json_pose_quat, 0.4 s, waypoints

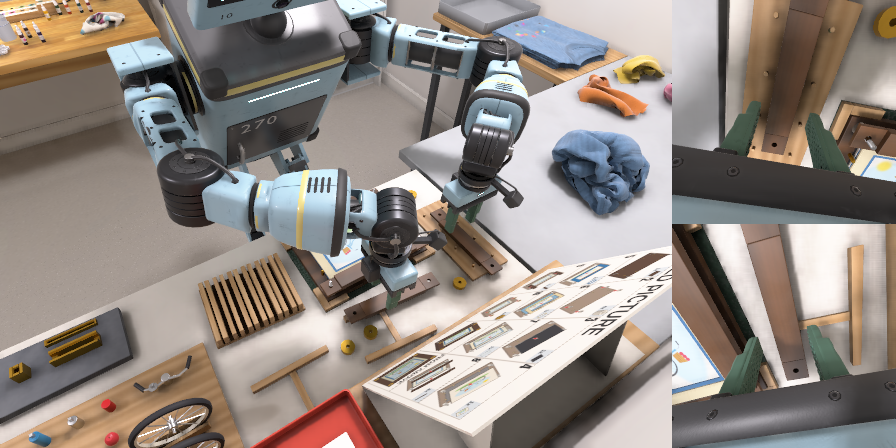R 602 -26 55, 0 1 -100, 100 -10 -1, 49. L 545 223 51, -1 1 -100, -3 -100 -1, 49. Base. Camera 904 -303 706, -57 33 -75, 52 86 -1
{"right": {"position": [0.602, -0.026, 0.055], "rotation": [0.005, -0.741, -0.672, -0.001], "gripper": 0.049}, "left": {"position": [0.545, 0.223, 0.051], "rotation": [0.003, -1.000, 0.016, 0.004], "gripper": 0.049}, "base": [0.000, 0.000, 0.000]}

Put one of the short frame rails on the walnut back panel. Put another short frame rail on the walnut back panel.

{"right": {"position": [0.605, -0.026, 0.024], "rotation": [0.006, -0.741, -0.671, 0.000]}, "left": {"position": [0.546, 0.221, 0.021], "rotation": [0.004, -1.000, 0.020, 0.001]}}
